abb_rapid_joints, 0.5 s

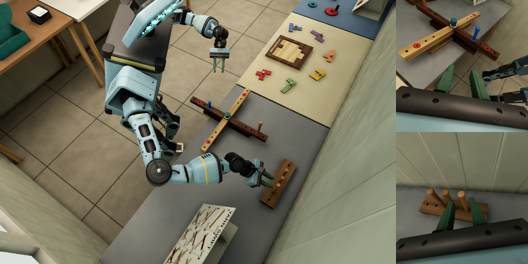R joints 68 66 -61 91 -149 40 56, 631 -491 147, 81 -15 -57, -18 -98 0, 30. L joints 40 57 -34 118 -76 61 -58, 380 162 143, 0 -83 -55, -100 0 0, 34. Torso joints 469. Base. Camera 382 -891 1240, -7 50 -86, 100 8 -4
T_ROB_R: MoveAbsJ [68.2,66.2,-61.5,90.9,-149.3,39.6,56.4], vmax, fine, tool0;
T_ROB_R: g_MoveTo 29.5;
T_ROB_L: MoveAbsJ [39.7,56.8,-34.0,118.0,-75.8,61.1,-57.8], vmax, fine, tool0;
T_ROB_L: g_MoveTo 33.7;
Set_torso [469.4];
Set_base [0.0,0.0,0.0];

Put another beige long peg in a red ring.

T_ROB_R: MoveAbsJ [68.7,57.4,-62.4,75.8,-149.4,32.9,51.6], vmax, fine, tool0;
